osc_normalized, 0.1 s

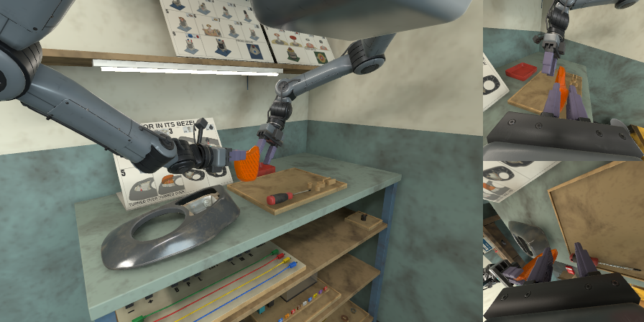R 462 -207 983, -14 58 -80, -11 -81 -57, 43. L 385 -52 1036, 16 -97 -16, -98 -17 6, 17. Base. Camera -224 364 1217, 79 -55 -26, -58 -82 -2

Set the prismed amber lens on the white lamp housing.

[-0.023, 0.013, 0.019, 0.009, -0.145, 0.151, -0.01, -0.010, 0.068, -0.001, -0.118, 0.140, 0.120, 0.76, 0.000, 0.000, 0.000]
